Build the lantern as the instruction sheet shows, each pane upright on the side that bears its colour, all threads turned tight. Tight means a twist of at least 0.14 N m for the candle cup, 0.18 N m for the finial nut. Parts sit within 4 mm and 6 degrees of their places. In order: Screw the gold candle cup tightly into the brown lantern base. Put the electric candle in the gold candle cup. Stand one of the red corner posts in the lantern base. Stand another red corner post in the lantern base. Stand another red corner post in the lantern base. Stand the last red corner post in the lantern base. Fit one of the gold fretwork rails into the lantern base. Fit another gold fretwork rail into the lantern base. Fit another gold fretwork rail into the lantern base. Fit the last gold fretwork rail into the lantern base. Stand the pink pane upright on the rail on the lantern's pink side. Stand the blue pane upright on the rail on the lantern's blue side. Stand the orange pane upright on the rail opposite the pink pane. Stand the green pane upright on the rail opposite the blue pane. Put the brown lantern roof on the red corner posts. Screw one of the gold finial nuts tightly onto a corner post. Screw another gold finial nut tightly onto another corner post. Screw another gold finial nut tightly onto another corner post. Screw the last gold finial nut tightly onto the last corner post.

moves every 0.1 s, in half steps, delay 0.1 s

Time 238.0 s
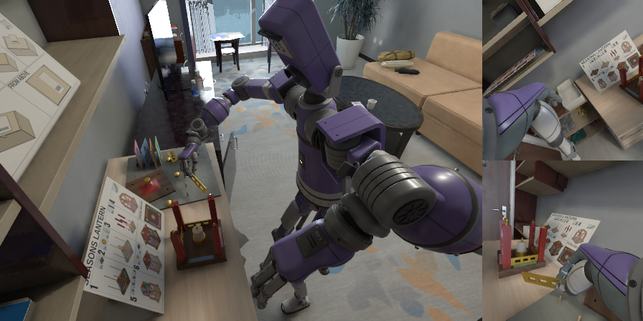C539 R438695467517585450432474432000t515541624i521556625m504555626r490540566e499630547 L517609303500600500597500522096t515512623i521394624m504394625r487393622e601600323

R502518537499522470500
R502526537498522472500
R503534530496518478500
R504544524496514482500
R501550512498510490500
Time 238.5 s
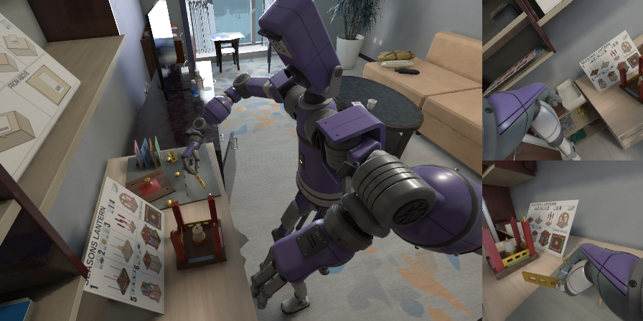C539 R439701476527578444416491446000t515541624i521556625m504555626r490540566e501631548 L517609303500600500597500522096t515512623i521394624m504394625r487393622e601600323

R499552506500506496500
R501546503
R500536500
R500522500500500500500
hold
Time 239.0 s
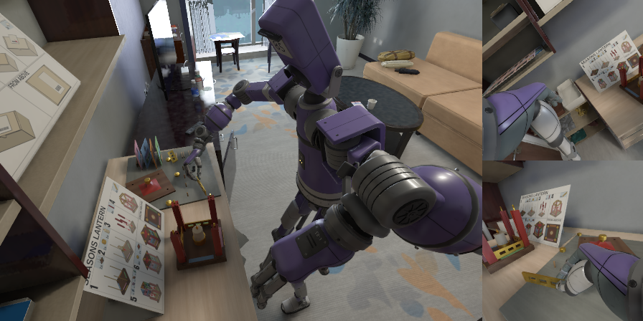C539 R439713477528577443414493450000t515541624i521556625m504555626r490540566e500637545 L517609303500600500597500522096t515512623i521394624m504394625r487393622e601600323

hold
hold
hold
R500502500498500499500
R500506500
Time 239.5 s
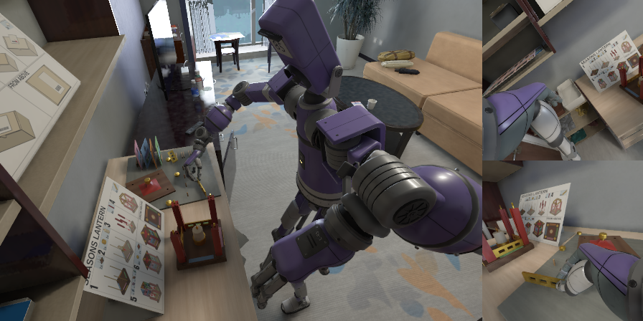C539 R439713477528577442414493450000t515541624i521556625m504555626r490540566e500637545 L517609303500600500597500522096t515512623i521394624m504394625r487393622e601600323

R500508500498500499500
R499508502496500498500
R500508500
R500508500
Rt499501499i500494497m499499499
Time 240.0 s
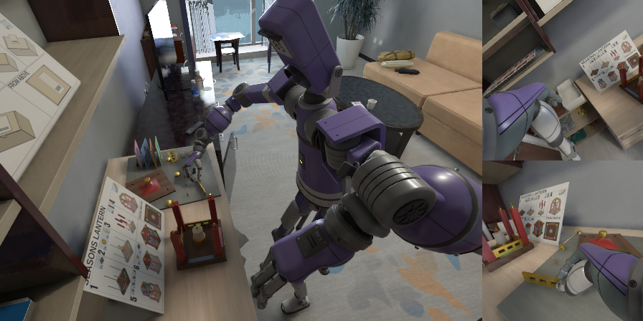C539 R439715477529575441414493450000t515541624i521556625m504555626r490540566e500639544 L517609303500600500597500522096t515512623i521394624m504394625r487393622e601600323

Ri500494498
R500504500500500500500t499503498
Rt499507497i500494497
Rt499510497i499494497
Rt499509498m501499500
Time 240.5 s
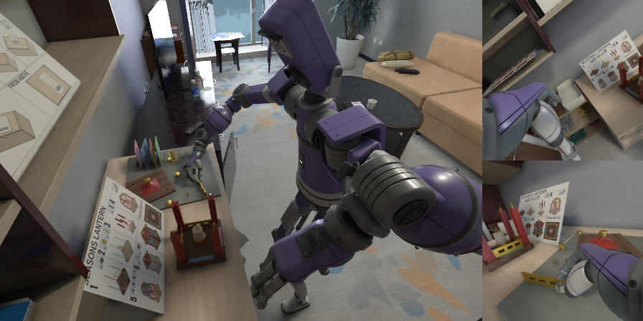C539 R439715477529575440414493450000t515538624i522553624m503554625r490540566e500640544 L517609303500600500597500522096t515512623i521394624m504394625r487393622e601600323

hold
hold
hold
R498502499
hold
hold
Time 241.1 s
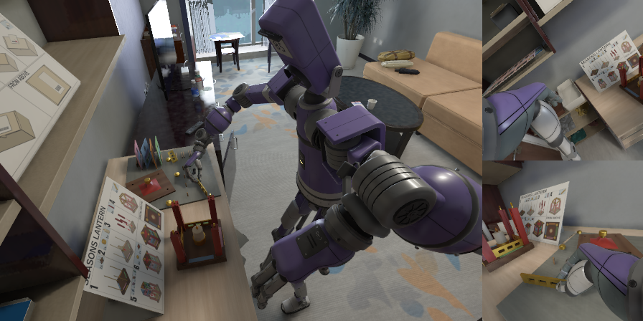C539 R439715477529575440414493450000t514539624i521554624m504555625r490540566e500640543 L517609303500600500597500522096t515512623i521394624m504394625r487393622e601600323

hold
Rt500501500i500498500m499500500
Rt500501500i500499500m500499500
Rt500499500i500501500m500501500
Rt500499500i500502500m500502500
Rt500498500i500503500m500503500
Rt500497500i500503500m500504500
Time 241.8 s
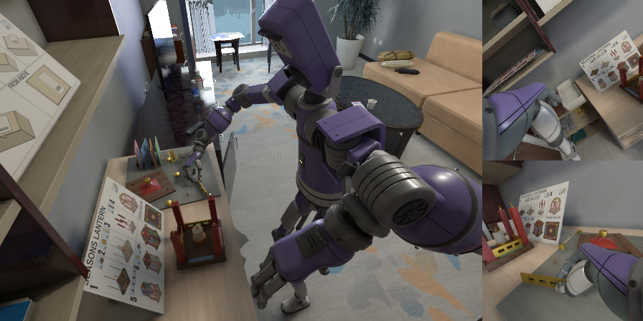C539 R439716477529575441414493450004t514537625i521556624m504556626r490540566e500640543 L517609303500600500597500522096t515512623i521394624m504394625r487393622e601601323

Rt500494499i501506500m501506500
Ri502505501
Rt501497500i502503501m502503500
hold
Ri501500500
hold
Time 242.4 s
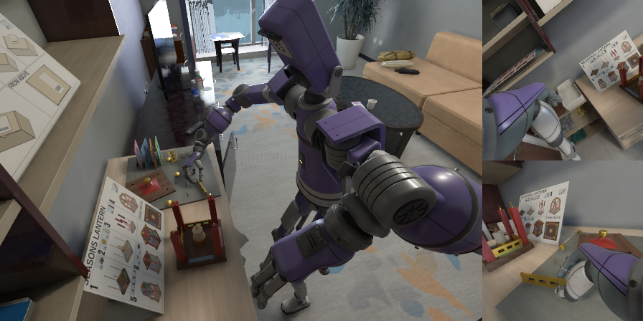C539 R439715477529575441414493450016t515532625i524562625m506562626r490540566e500640543 L517609303500600500597500522096t515512623i521394624m504394625r487393622e601600323

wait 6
Re494494499
Re487486498
Re484480496
Re483478494
Re481478493
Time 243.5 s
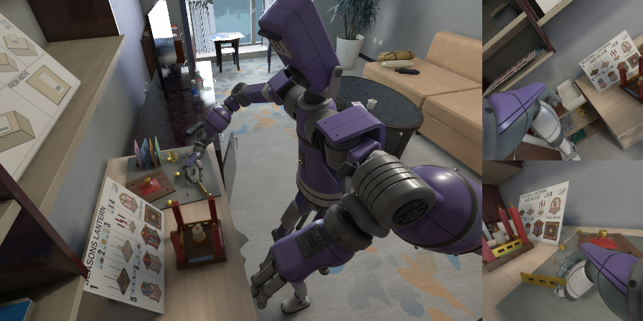C539 R439715477529575440414493450016t515532625i524562625m506562626r490540566e497636543 L517609303500600500597500522096t515512623i521394624m504394625r487393622e601600323

Re481480493
Re481480493
Re482480491
R500490500
R500476500
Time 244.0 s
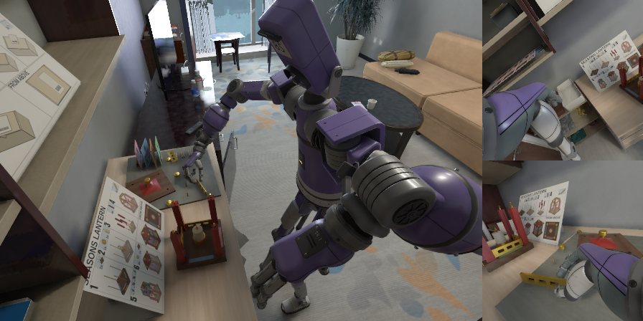C539 R439715477529575441414493450016t515532625i524562625m506562626r490540566e493631541 L517609303500600500597500522096t515512623i521394624m504394625r487393622e601601323

R502466501502500501500
R502460496504500502500
R504466491513500504500
R509480482522500509500
R513490479529500513500
